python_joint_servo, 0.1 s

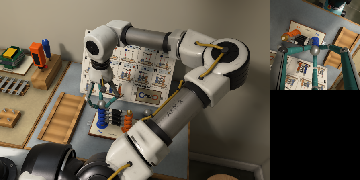R joints 136 44 -123 118 -67 75 166, 424 -129 155, 0 0 -100, 23 97 0, 29, tips 0 -21 199, 18 10 199, -19 10 199. Torso joints 269. Base. Camera -137 -253 870, 68 0 -74, 10 -99 9
arm.servo_j([2.368, 0.765, -2.153, 2.052, -1.169, 1.307, 2.893])
arm.gripper.move(0.029)
arm.move_thumb(0.000, -0.021, 0.199)
arm.move_index(0.018, 0.010, 0.199)
arm.move_middle(-0.019, 0.010, 0.199)
torso.move(0.269)
base.move(0.000, 0.000, 0.000)

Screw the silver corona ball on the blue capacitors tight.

arm.servo_j([2.372, 0.764, -2.158, 2.051, -1.165, 1.304, 2.948])
arm.gripper.move(0.030)
arm.move_thumb(0.000, -0.022, 0.199)
arm.move_index(0.019, 0.011, 0.199)
arm.move_middle(-0.020, 0.011, 0.199)
